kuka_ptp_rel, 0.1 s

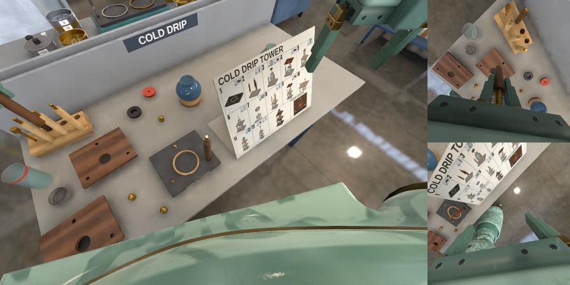R joints 123 72 -84 129 -117 137 19, 353 -306 1099, 0 0 -100, -18 -98 0, 110. L joints 133 58 -123 94 -106 103 -120, 510 376 1021, 0 0 -100, 88 -47 0, 21. Torso joints 280. Base. Camera 155 -15 1295, 45 -11 -89, -24 -97 0

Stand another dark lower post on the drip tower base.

R: PTP_REL {A1 -0.08, A2 -0.19, A3 -0.07, A4 -0.19, A5 -0.06, A6 -0.05, A7 0.01}
L: PTP_REL {A1 -0.17, A2 -0.14, A3 0.01, A4 -0.31, A5 0.09, A6 -0.07, A7 -0.14}
L: GRIP(0.2)
SET_base({forward -17.5, left -6.6, turn_left 0.04})
